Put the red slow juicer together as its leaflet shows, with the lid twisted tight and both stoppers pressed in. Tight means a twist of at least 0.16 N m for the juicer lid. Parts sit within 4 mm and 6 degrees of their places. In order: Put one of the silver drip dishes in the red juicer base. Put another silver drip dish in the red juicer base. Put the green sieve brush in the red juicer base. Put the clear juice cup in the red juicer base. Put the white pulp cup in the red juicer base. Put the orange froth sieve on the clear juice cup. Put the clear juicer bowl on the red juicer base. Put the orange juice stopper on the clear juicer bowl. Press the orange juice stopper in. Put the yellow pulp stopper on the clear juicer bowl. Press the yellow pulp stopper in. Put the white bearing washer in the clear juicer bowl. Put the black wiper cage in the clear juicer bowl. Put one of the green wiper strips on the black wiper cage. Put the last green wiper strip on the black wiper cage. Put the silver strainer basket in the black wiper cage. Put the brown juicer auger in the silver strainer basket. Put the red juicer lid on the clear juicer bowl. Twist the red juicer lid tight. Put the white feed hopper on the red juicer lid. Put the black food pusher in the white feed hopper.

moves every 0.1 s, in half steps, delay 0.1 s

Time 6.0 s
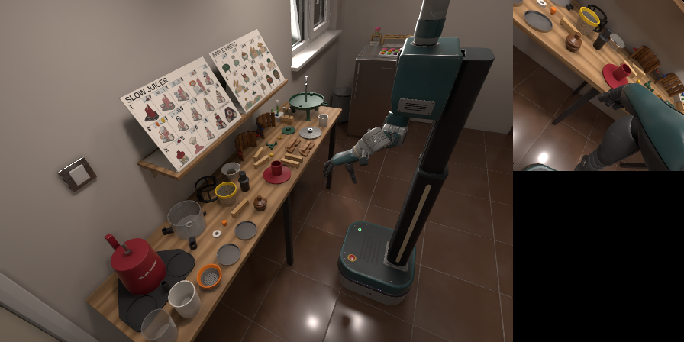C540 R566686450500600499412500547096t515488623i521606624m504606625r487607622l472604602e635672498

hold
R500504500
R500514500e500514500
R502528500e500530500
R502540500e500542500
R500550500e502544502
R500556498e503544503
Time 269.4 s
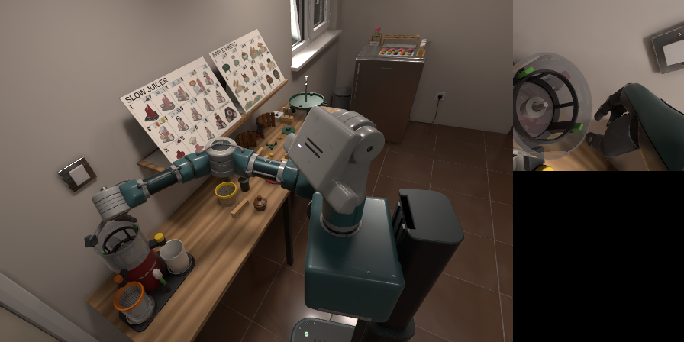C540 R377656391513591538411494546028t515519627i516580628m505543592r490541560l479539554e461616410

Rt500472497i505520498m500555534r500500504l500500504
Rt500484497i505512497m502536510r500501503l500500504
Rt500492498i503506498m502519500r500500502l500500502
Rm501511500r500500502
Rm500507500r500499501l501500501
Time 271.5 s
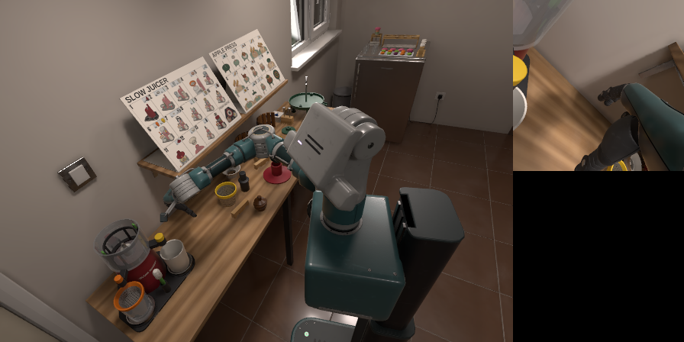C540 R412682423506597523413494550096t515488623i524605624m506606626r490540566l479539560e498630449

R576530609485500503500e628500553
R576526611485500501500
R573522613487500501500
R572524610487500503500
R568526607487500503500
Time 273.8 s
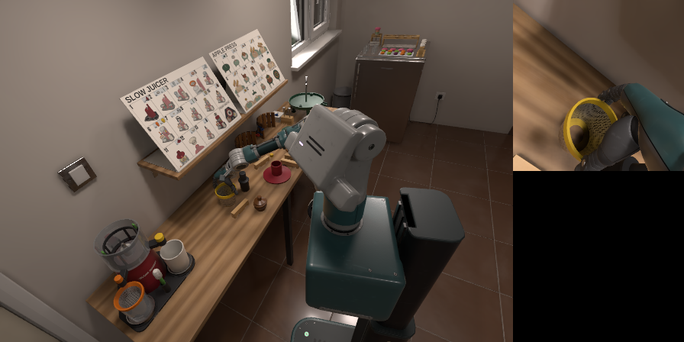C540 R441707469501600500414501551096t515488623i524606624m506606625r490540566l479539560e541631459

hold
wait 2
R500498500
R498498502t500502501i500493502m500497500
Rt500504501i500491501m500495500
Rt500504501i500492501
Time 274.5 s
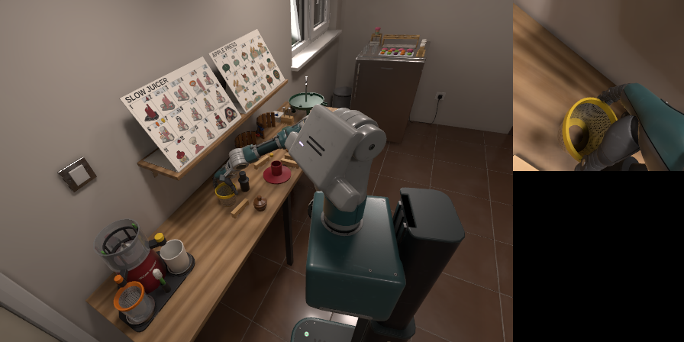C540 R440707470501600500414501551096t515489623i524601625m506604625r490540566l479539560e541631459

Rt500499500i500500501m500495500
Rm500495500
Rt500506502i500497501m500501500
Rt500513503i500494500m500499500r500500499l500500499
R502498498t500518504i500493500m500497500r500500497l500500497
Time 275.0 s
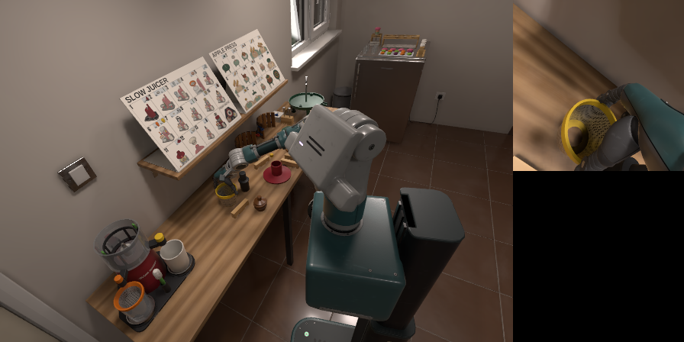C540 R440707470501600500414501551096t515488623i524601626m506601625r490540566l479539560e541631459

Rt500519504i499492501m500494501
Rt500516503i499491502m500492501r500500497l501500497
Rr500500497
Rr500500497l501500498
Rt501516503r500500497l500500498
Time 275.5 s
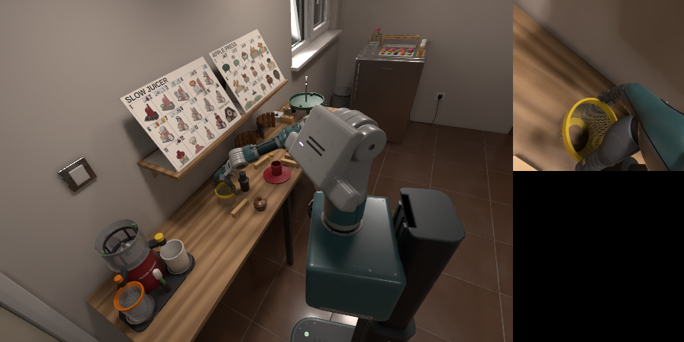C540 R440707470501600500414501551095t515491624i524601625m506601626r491540560l479539555e541631459

hold
Rr500500497l500500498
hold
R502500498
Rr499501499l500501499
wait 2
R502488498r500502499l500501499
R500476498
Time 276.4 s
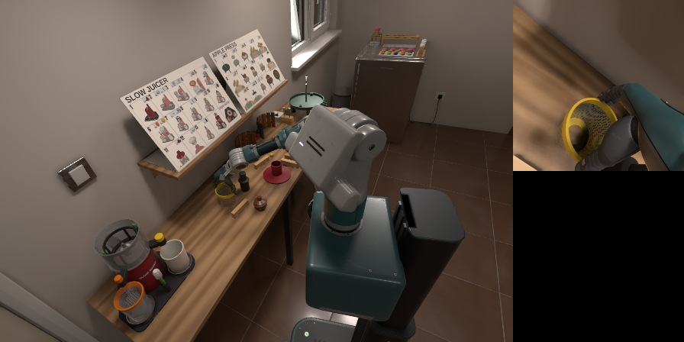C540 R441706470501600500414501551095t515491624i524601625m506601626r490541557l479541552e541631459

R499460494
R498450483
R491440459
R483438431
R478440407
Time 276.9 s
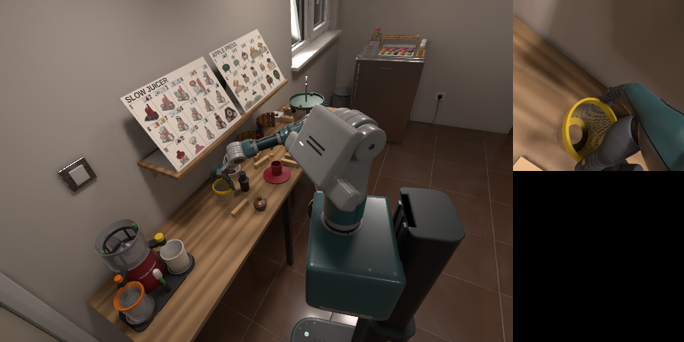C540 R439694463501600501414500551095t515491624i524601625m506601626r490542556l478541551e542629459

R475444392
R472448385502500500500
R472450385e437496496
R472452385502500500500e431492495
R472450385502502500500e422488491
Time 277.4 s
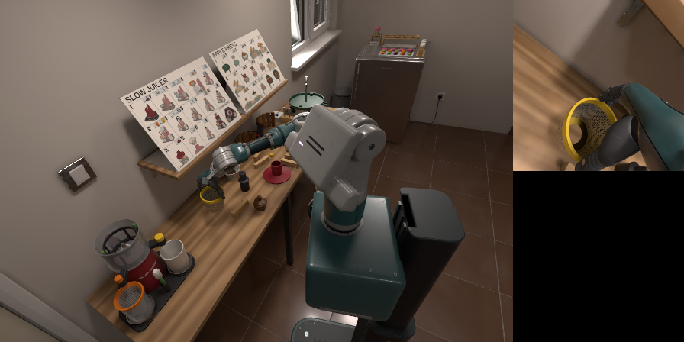C540 R432681436500600502414499551095t515491624i524601625m506601626r490542556l478541551e529628459

R470448385
R468444388502500500500
R459440399
R449432409502500498500
R437424422
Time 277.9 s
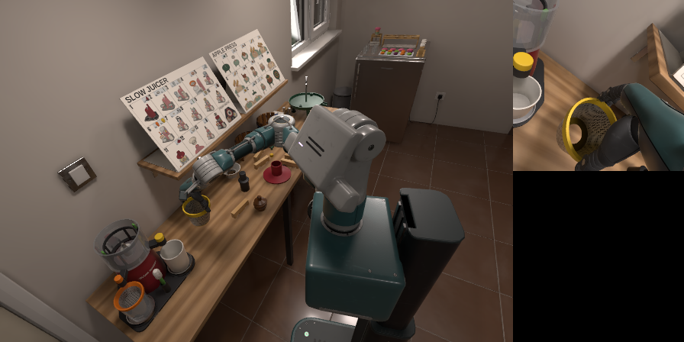C540 R422667410500600504414498552095t515491624i524601625m506601626r490542556l478541551e504625452

R429418433501498496500e407460449
R425416442499498496500t500515503i499490502r500501499l500501500e416452444
R422416448497498495500
R416418453
R414422454498498498500
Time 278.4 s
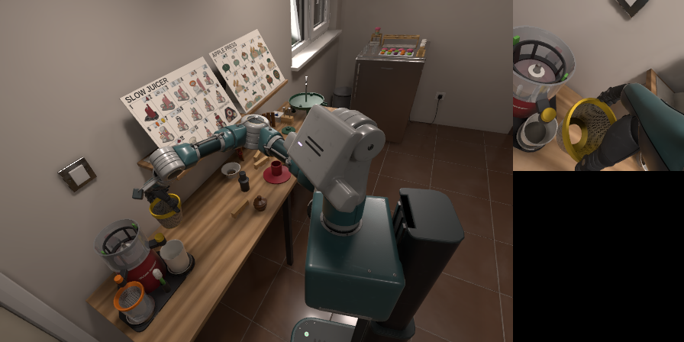C540 R402646395504600503414502551095t515490624i524600625m506601626r490543556l478542551e482614437

R409432451
R403444448498498500500
R398458444
R397476446499498504500
R414514454e456502412
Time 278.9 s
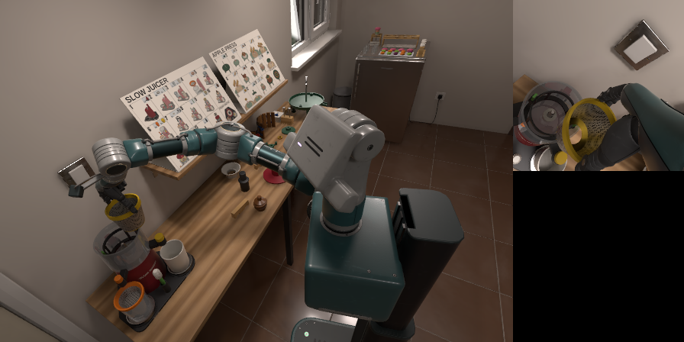C540 R377633382506600501413505549095t515490624i524600625m506601626r490543556l478542551e465606412

R438548468499498506500e469520444
R467566484e482530478
R489564495
R502552498
R504538499
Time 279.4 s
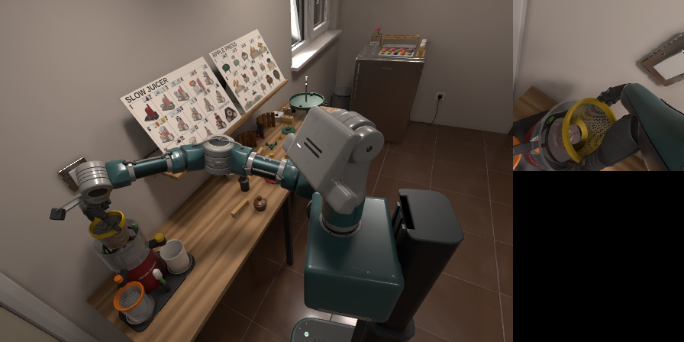C540 R368647378504600500413503548095t515490624i524600625m506601626r490543556l478542551e461612406

R502520498
hold
hold
hold
R503502497502502498500
R503506497507502497500
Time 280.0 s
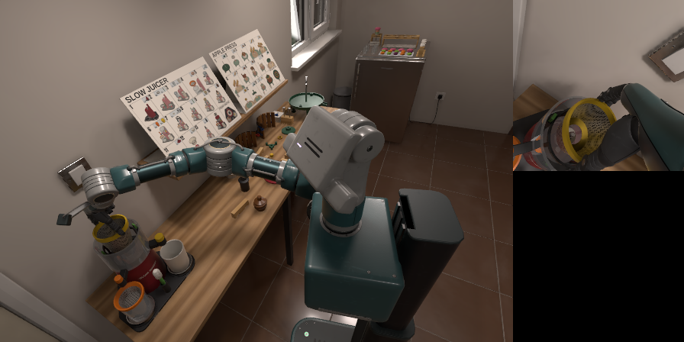C540 R368650378504600501413503549095t515490624i524600625m506601626r490543556l478542551e461614407

R503508497507500497500
R503510497
R502510498
R502512498
R501510496
